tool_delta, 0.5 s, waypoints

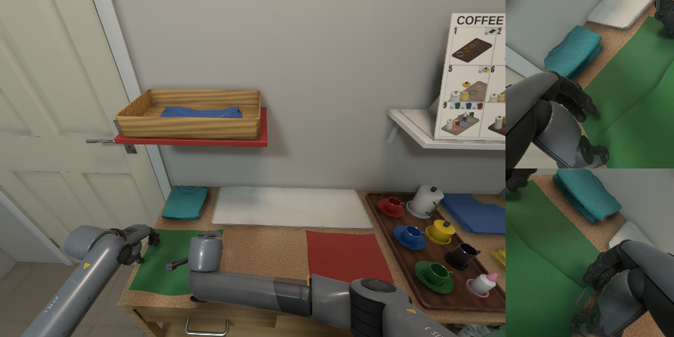R -137 649 372, 2 100 -1, -17 1 99, 45, tips 16 16 123, 26 77 125, 6 77 125, -13 40 66. L -338 638 386, -2 100 0, -24 0 -97, 45, tips 17 -16 123, 26 -78 124, 6 -77 125, -13 -40 67. Base. Head 6 38. Camera 674, 0 62 79, 100 0 0

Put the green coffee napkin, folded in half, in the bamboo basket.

R507507509500500499501t500499500i500501500m500500501r500500500 L500497520501500500500t500500500i500500500m500500500r499500500 B500500500 E499500
